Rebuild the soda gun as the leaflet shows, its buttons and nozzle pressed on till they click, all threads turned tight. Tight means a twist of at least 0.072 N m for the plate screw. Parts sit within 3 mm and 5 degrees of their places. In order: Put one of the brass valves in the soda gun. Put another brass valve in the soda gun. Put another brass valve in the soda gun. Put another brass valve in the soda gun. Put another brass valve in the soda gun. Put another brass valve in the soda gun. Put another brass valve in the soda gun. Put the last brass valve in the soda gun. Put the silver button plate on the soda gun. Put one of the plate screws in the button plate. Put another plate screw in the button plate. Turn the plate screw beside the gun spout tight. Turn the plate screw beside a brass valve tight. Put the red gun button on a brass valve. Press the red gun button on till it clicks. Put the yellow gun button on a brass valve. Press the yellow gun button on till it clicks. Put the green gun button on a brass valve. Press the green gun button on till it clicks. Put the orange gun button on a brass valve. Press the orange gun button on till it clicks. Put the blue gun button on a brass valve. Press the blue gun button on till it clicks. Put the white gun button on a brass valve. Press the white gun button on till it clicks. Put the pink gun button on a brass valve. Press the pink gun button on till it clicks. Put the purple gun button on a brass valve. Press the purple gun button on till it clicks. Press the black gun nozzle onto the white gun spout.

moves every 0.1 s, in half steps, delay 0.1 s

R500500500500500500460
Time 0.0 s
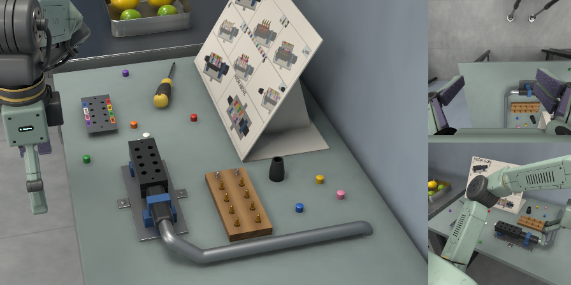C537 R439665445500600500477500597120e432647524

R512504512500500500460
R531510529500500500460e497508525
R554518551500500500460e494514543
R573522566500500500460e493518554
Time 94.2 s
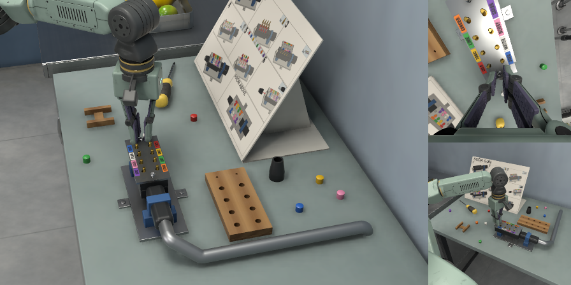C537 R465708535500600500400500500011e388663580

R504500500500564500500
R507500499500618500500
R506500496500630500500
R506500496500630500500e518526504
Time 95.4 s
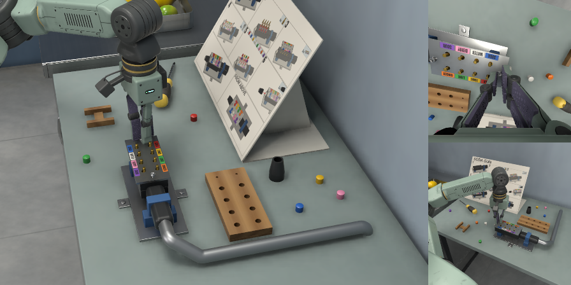C537 R467708535500600500451500587010e393671582

R496500505500378500500e472450489
R494500504500372500500e474454490
R494500504500372500500e483476494
R493500501500390500488e493498501
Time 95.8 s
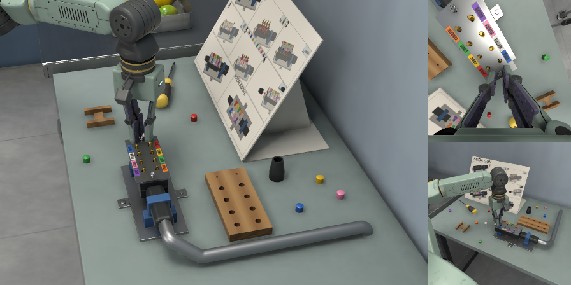C537 R465708535500600500402500522012e389663580

R498500499500472500500
R503500499500562500500
R507500499500618500500
R508500497500628500500e525544509
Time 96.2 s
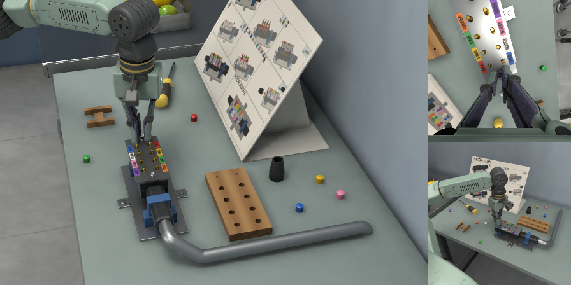C537 R465708536500600500402500519008e390666581

R506500496500628500500e514518502
R504500495500612500510
R501500498500528500504
R499500502498436499500
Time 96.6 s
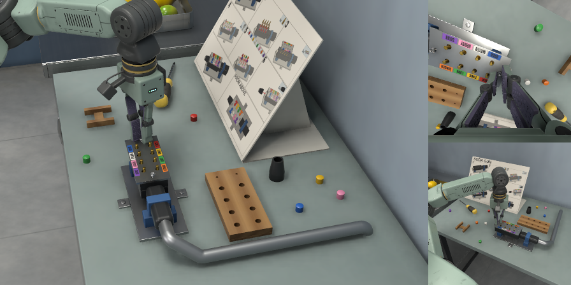C537 R466708535500600500446500584009e394671582

R496500505500384500500e471452491
R494500504500372500500
R493500501500374500500e478462490
R493500501500388500488e487486499
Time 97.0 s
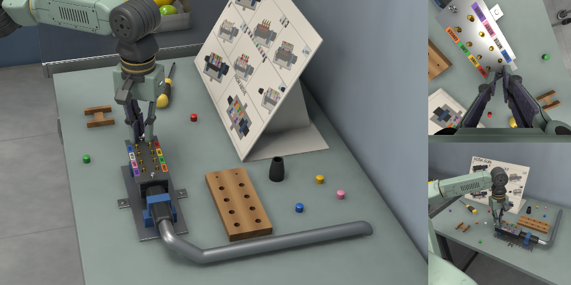C537 R466708535500600500402500522012e390664581

R499500502500472500500
R504500500500562500500
R507500499500616500500
R507500499500628500500
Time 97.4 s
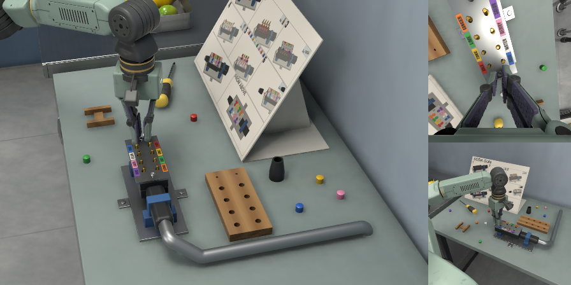C537 R465708535500600500402500519008e390665581

R506500496500628500500e514520502
R506500496500612500510e507506499
R503500499500528500504
R499500502498438499500
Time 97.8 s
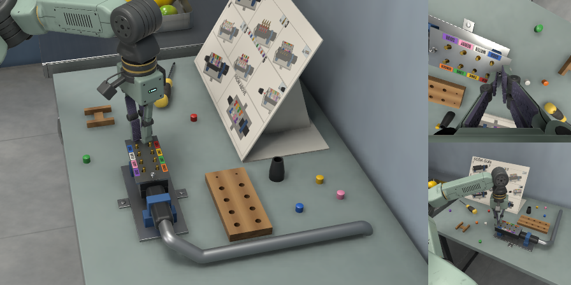C537 R466708535500600500446500584009e393671582

R494500504500382500500
R491500505500372500500
R492500503500370500500e479468493
R495500502500390500488e486484498
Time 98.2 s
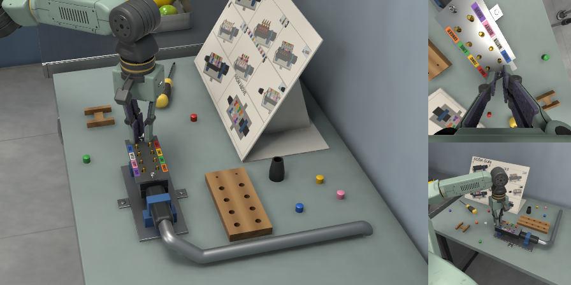C537 R465708535500600500402500521012e390664581

R500500500500474500500
R503500499500564500500
R507500499500616500500
R506500496500626500500
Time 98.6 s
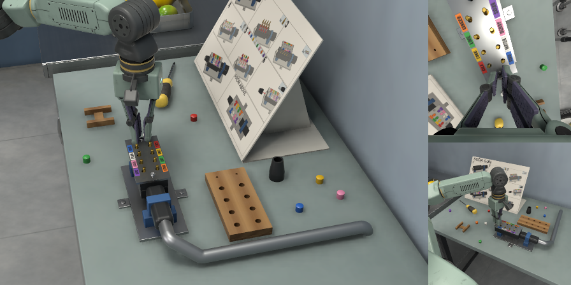C537 R465708536500600500402500519008e390665581

R506500496500628500500e514520502
R504500495500612500510e507506499
R501500498500528500504
R499500502498438499500
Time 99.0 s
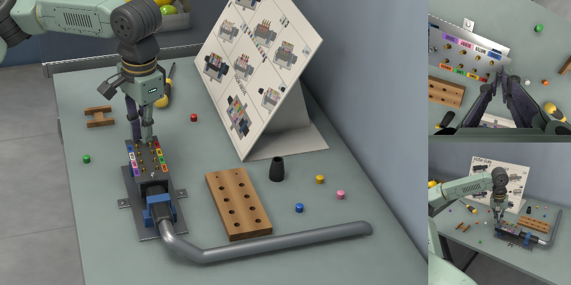C537 R466708535500600501445500584009e393671582

R496500505500384500500
R494500504500374500500e470448489
R493500501500372500500e479466493
R493500501500386500488e486486498
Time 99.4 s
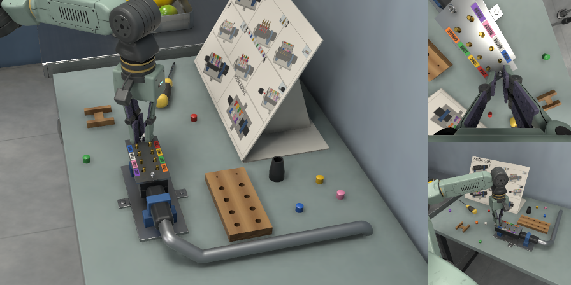C537 R466708535500600500403500522012e389664580

R498502499498470499500
R504500500500564500500
R507500499500618500500
R507500499500628500500
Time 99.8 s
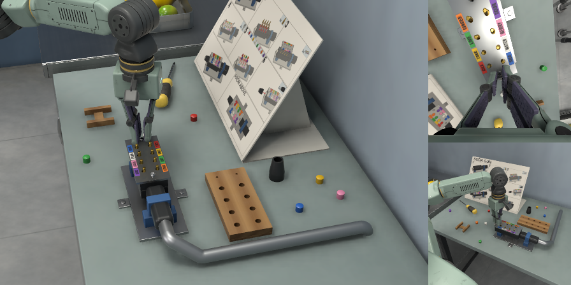C537 R465708535500600500402500519008e389665581

R506500496500630500500e515524505
R506500496500620500500e509506500
R503500497500576500500
R503500499500532500500
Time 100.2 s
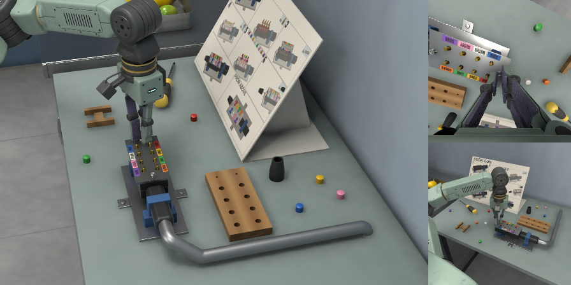C537 R466708535500600500450500587008e393671582

hold
hold
R499500502500448500510
R498500504500398500504
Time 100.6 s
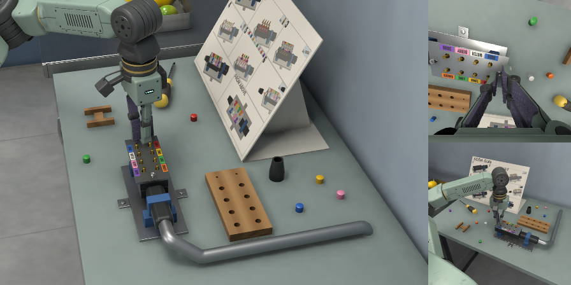C537 R466708535500600500454500589008e394672582

R496500505500372500500
R494500504500372500500
R492500503501374498500e478472495
R493500501500390500488
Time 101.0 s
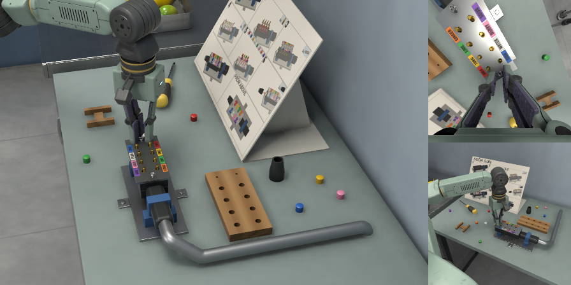C537 R465708535500600500402500521012e389664581

R500500500500474500500
R504500500500564500500
R507500499500616500500
R507500499500626500500
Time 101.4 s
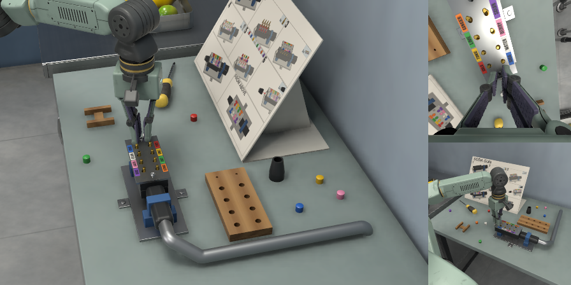C537 R465708535500600500402500519008e389664581

R506500496500630500500e518526504
R506500496500610500510e509508500
R503500499500526500504
R499500502498436499500
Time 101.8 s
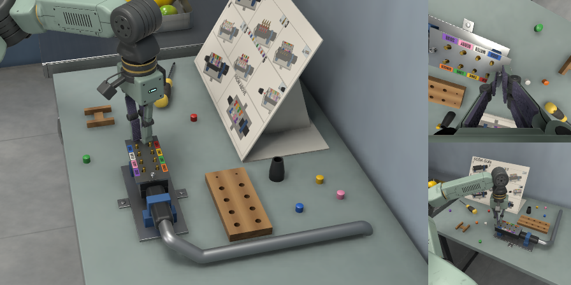C537 R467708535500600500445500584012e393670582

R494500504500384500500
R492500503500374500500
R492500503500374500500e483476494
R495500502500390500488e491494500
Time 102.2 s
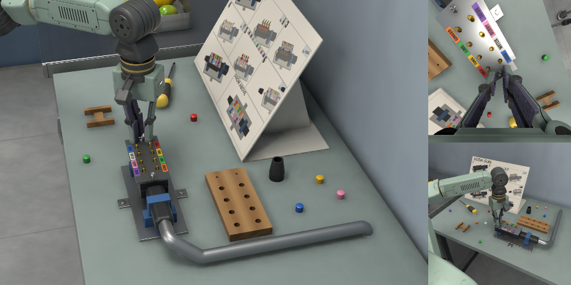C537 R465708535500600500402500521012e389663580

R500502500500474500500
R504500500500562500500
R507500499500616500500
R506500496500626500500
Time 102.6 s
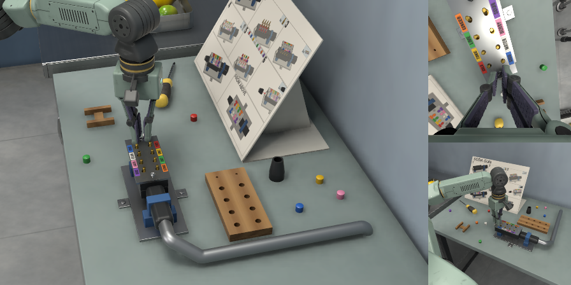C537 R465708535500600500402500519008e390666581

R506500496498628499500e514522504
R504500495498614499510
R501500498500528500504
R499500502500436500500
